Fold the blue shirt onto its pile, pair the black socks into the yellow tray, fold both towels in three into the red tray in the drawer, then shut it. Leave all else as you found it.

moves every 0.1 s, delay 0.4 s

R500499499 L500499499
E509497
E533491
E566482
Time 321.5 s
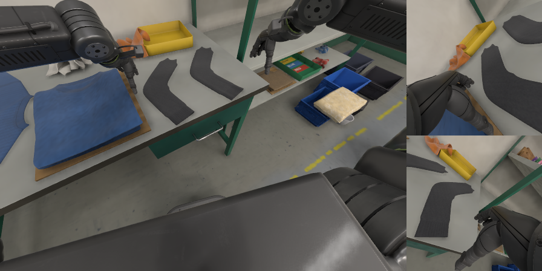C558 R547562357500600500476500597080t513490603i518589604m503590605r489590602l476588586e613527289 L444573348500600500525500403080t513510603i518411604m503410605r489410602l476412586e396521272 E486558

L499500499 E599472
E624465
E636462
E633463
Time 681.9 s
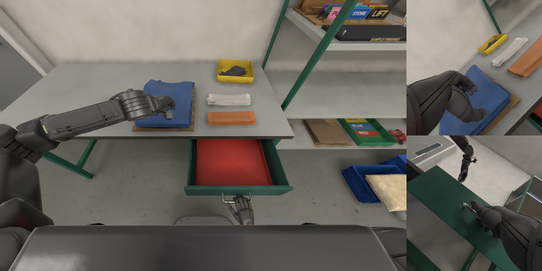C555 R537669277480551583488414550000t554580567i519568588m504570593r489566589l473558576e596611213 L468600349512598519486520403038t513486604i518436605m503435605r489435602l477433592e391565285 E500554

R501500484e494499488
hold
hold
hold
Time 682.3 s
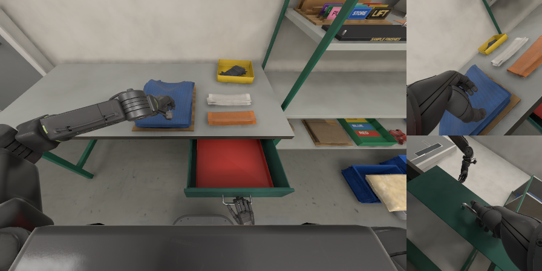C555 R537669275479551583488414550000t554580567i519568588m504570593r489566589l473558576e595610210 L468600349512598519486520403038t513486604i518436605m503435605r489435602l477433592e391565285 E500554

R500500490l500496499
R500500485
R500500480
R501500479e494498488
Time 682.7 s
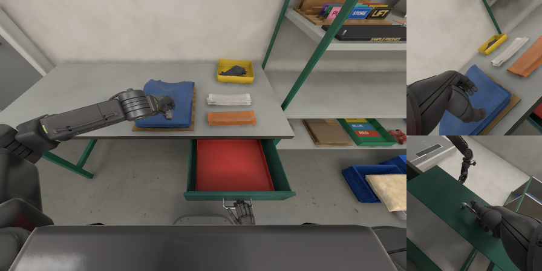C555 R537669272480551584488414550000t554580567i519568588m504570593r489566589l474558576e594610208 L468600349512598519486520403038t513486604i518436605m503435605r489435602l477433592e391565285 E500554

R501500484l501496499
hold
hold
hold
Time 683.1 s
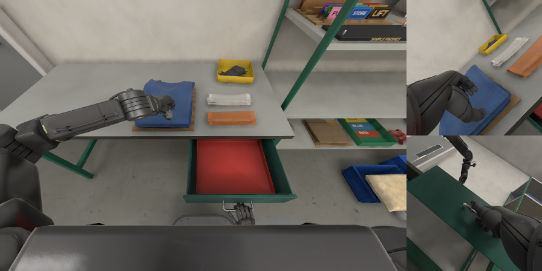C555 R537669269480551583488414550000t554580567i519568588m504570593r489566589l473558576e594609207 L468600349512598519486520403038t513486604i518436605m503435605r489435602l477433592e391565285 E500554

R501498498
R501496501
R501492501
R500488501
R500484500
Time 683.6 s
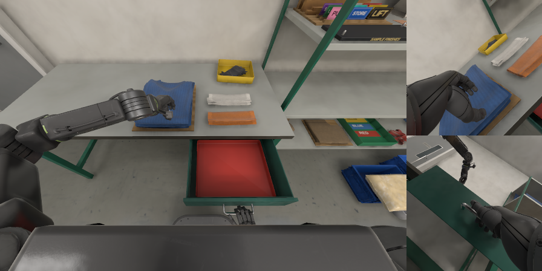C555 R537669266480551583488414550000t554580567i519568588m504570593r489566589l473558576e594608205 L468600349512598519486520403038t513486604i518436605m503435605r489435602l477433592e391565285 E500554

R500481498l500500499
R500485497l500501499
R500491498l500501500
Rl500503501
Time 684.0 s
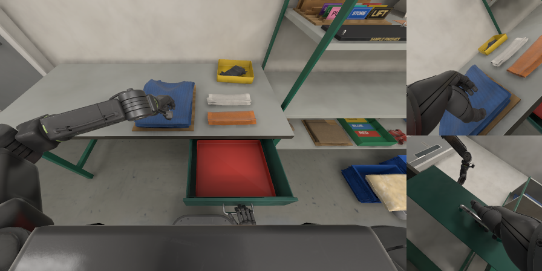C555 R537666268480551584489414549000t554580567i519568588m504570593r489566589l474554576e594608205 L468600349512598519486520403038t513486604i518436605m503435605r489435602l477433592e391565285 E500554

hold
hold
hold
R500492495 Lt500506500i500494500m500494500r500494500l500494500
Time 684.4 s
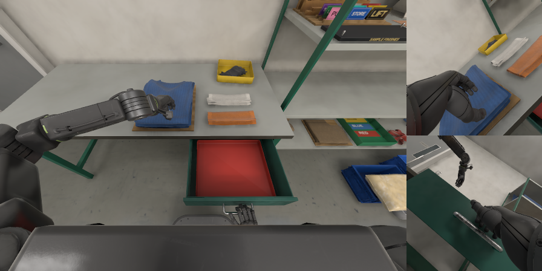C555 R537662267480550584489414549000t554580567i519568588m504570593r489566589l474555575e597606204 L468600350512597519486521403038t513486604i518436605m503435605r489435602l477433592e391565286 E500554

R500483491499500499500 Lt500507500i500493500m500493500r500493500l500493500
R501471487497500499500
R502463487496499499500
R505458490493497498500
R508456493489495497500
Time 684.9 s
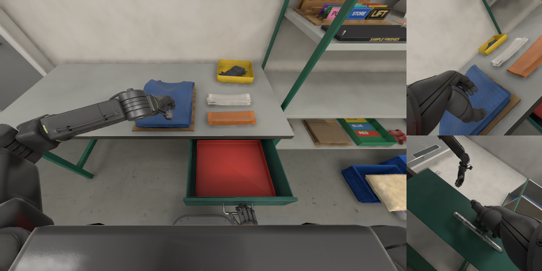C555 R537662267480550584489413549000t554580567i519568588m504570593r489566589l474557576e597605204 L468600350512598519486520403038t513486604i518436605m503435605r489435602l477433592e391565285 E500554

R511458497487493496500e539454508
R512462499486492496500
R509471501487490496500 L500499499500502500500
R505480504489489496500e529468530 L500499499500504500500
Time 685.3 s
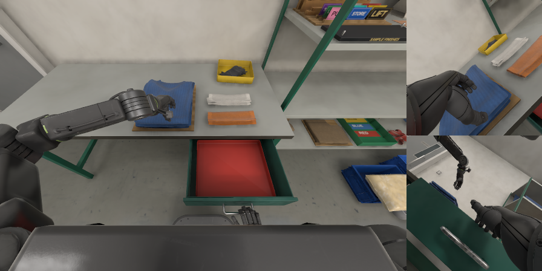C555 R538651263480555581487416553000t554580567i519568588m504570593r489566589l474557576e604597202 L468600350512598519486520403051t513493604i518429605m503428605r489428602l477426592e391565286 E500554

R502488511490487495500e524475535 L500499499500506501500
R500493519491486495500e519481538 L500499498501507501500
R499495528492486494500 L500500497501509501500
R497496535492486494500 L500500496501509501500
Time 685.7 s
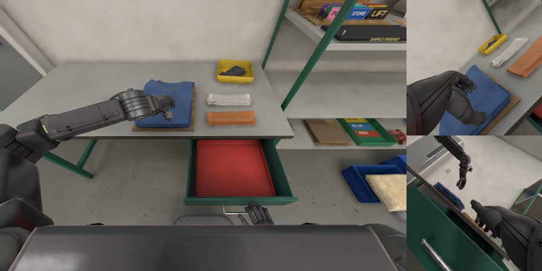C555 R541638262477568569478427565000t554580567i519568588m504570593r489566589l474557576e617582206 L468600350512598519485520403052t513493604i518429605m503428605r489428602l477426592e391565285 E500554

R497496540492486494500 L500499495500509501500
R496496543492485495500 L500499495500509501500
R496496545492485495500 L501499495500509501500
R496495545492485495500 L501500495501510501500
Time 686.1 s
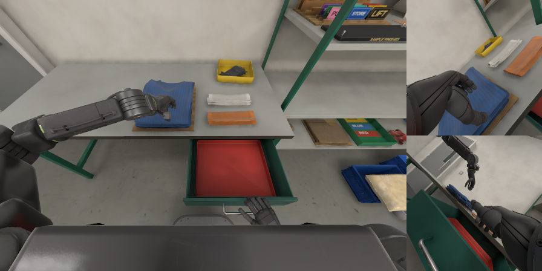C555 R541636268471577557463436568000t554580567i519568588m504570593r489566589l474557576e624575218 L468600349512598518477521405052t513493604i518429605m503428605r489428602l477426592e390565284 E500554

R497494543492486495500 L501500495501511501500
R496493540493486495500 L500500494500512501500
R496491537494487495500 L501499494500513501500
R496490535496487494500 L501499494501514501500
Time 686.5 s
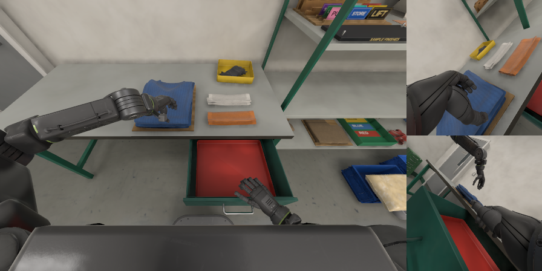C555 R540635281468584544448446566000t554580567i519568588m504570593r489566589l474557576e627571228 L468600348513598517467521408052t513493604i518429605m503428605r489428602l477426592e388564283 E500554

R497488535497487494500 L502499494501515501500
R497488534497488495500 L502499493501515501500
R497486534497488495500e496485541 L502500493500515501500
R497485535496487494500e494481544 L502500492500515501500
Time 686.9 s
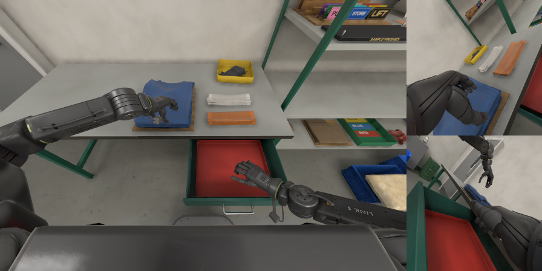C555 R539634295468590530434456560000t554580567i519568588m504570593r489566589l474557576e627571237 L469600346513598516455520413052t513493604i518429605m503428605r489428602l477426592e387563281 E500554

R497484536496486493500 L503500492500516502500
R497482535496486493500 L503500491501517502500
R497481532496486493500 L503500492501518502500e500495501
R496480527497486494500 L503500492501518501500e500495501
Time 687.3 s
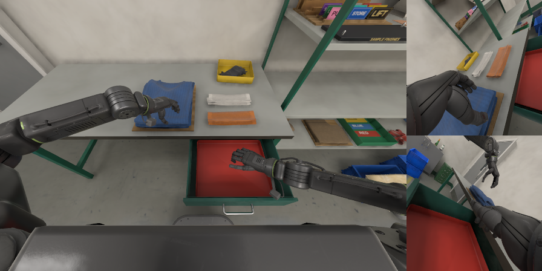C555 R538631306470593522423462552000t554580567i519568588m504570593r489566589l474557576e627567250 L470600344515598515440521423052t513493604i518429605m503428605r489428602l477426592e386561279 E500554

R496480523498486495500 L503500492501518501500e501496502
R496480519499488497500 L503500492502517500500e501497502
R497480518501489498500 L503500492502517501500e502499503
R497480516502490498500 L503500492502517501500
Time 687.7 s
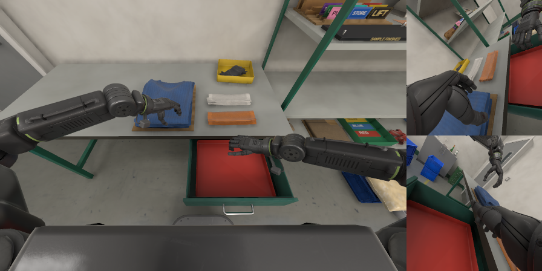C555 R537627316474596514414470542000t554580567i519568588m504570593r489566589l474557576e624560264 L471600342515598512427519434052t513493604i518429605m503428605r489428602l477426592e385560279 E500554

R497479516502490498500 L503500493502518501500
R497479515502490498500 L503500493502518500500
R497479513502490498500e493493513 L503500493502518500500
R498478512502490498500 L503500493502518500500
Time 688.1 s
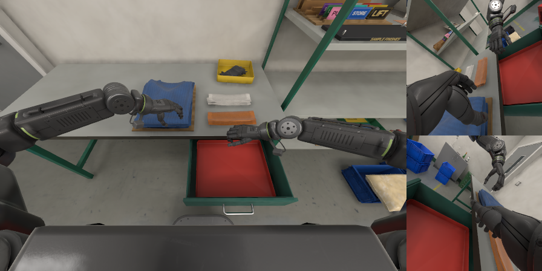C555 R536620325478597508407477528000t554580567i519568588m504570593r489566589l474557576e621558271 L472601339516598511414519453052t513493604i518429605m503428605r489428602l477426592e385558279 E500554

R498477510502491498500 L503500493502518501500
R498476508501491499500 L503501493502517501500
R499477506502491499500 L504500494502517501500
R499480503501492499500 L503500495501514500500
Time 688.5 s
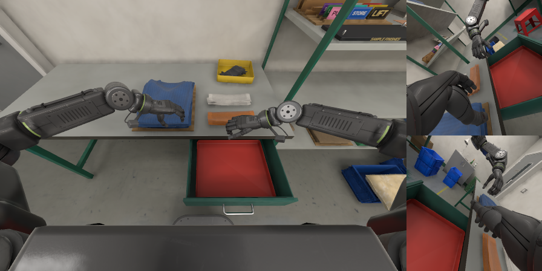C555 R536614330479597508404478517000t554580567i519568588m504570593r489566589l474557576e619557276 L473601337517598510407520469052t513493604i518429605m503428605r489428602l477426592e386560280 E500554

R499485501501494499500 L502499496501511500500
R499490500 L501500497
hold
R500498499
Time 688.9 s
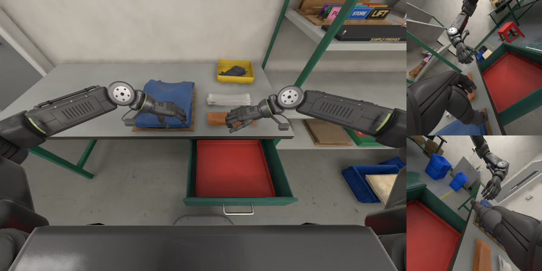C555 R535606333480598507402480506000t554580567i519568588m504570593r489566589l474557576e617555279 L474601335518598508402519490052t513493604i518429605m503428605r489428602l477426592e388561282 E500554

hold
hold
Ri500500501
Rt508490507i500503507m500502502r500500501
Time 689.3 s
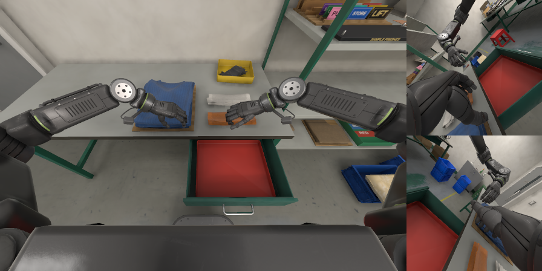C555 R535602334481598507402481499000t554580567i519568588m504570593r489566589l474557576e616554280 L474601334519598507402519502052t513493604i518429605m503428605r489428602l477426592e389562283 E500554

Rt509465522i499511514m500507506r500503504l500503504
Rt492439535i499521514m500512510r501512511l501511510
Rt459424530m500516509r501517512l502523511
Rt452440517i499508502r501520508l502526505
Rt466463503i499501500m500507502l502518500
Rt485484497l502506499
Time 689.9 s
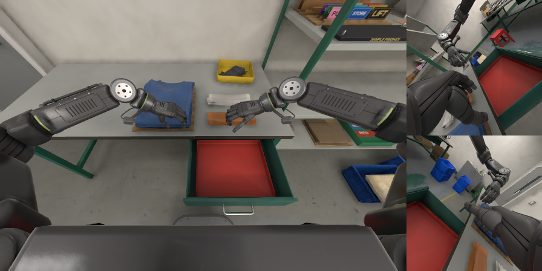C555 R535601334481598507402481499001t563562580i519576599m504575597r489568591l474559579e616554280 L474601334519598507402519502052t513493604i518429605m503428605r489428602l477426592e389562283 E500554

Rt493493498l501502499
B501499500
B507493500
Rt499500500 B517484500
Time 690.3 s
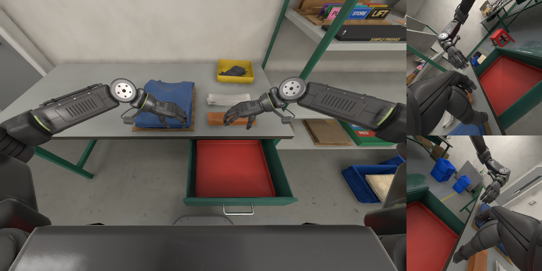C555 R535601334481598507402481499080t520496605i518589604m504589605r490589602l475586587e616554280 L474601334519598507402519502052t513493604i518429605m503428605r489428602l477426592e389562283 E500554

B527474500
B535466500
B540460500
B543458500
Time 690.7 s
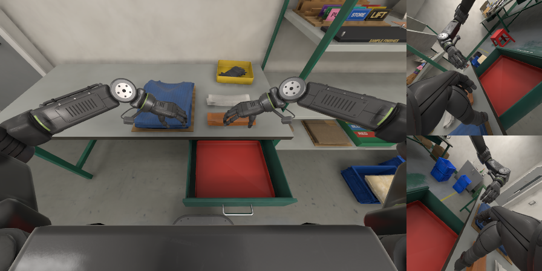C554 R535601335481598507402481499080t513489603i518589604m504590605r490590602l477586587e616554281 L475601335520598507402520502052t513493604i518429605m503428605r489428602l477426592e390563284 E500554

B542459500
B538463500
B532469500
B523477500
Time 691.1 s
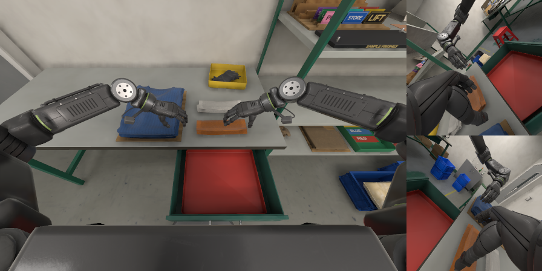C555 R535602335481598507402481499080t513489603i518589604m504590605r490590602l477586587e614554278 L475602334519598507402519502052t513493604i518429605m503428605r489428602l477426592e387562281 E500554

B513487500
hold
hold
hold
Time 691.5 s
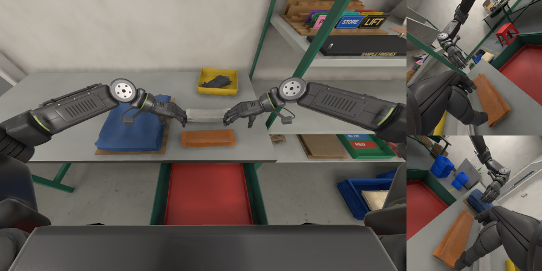C555 R535602334480598507402480499080t513489603i518589604m504590605r490590602l477586587e614554278 L474601334519598507402519502052t513493604i518429605m503428605r489428602l477426592e387562281 E500554

hold
hold
hold
hold
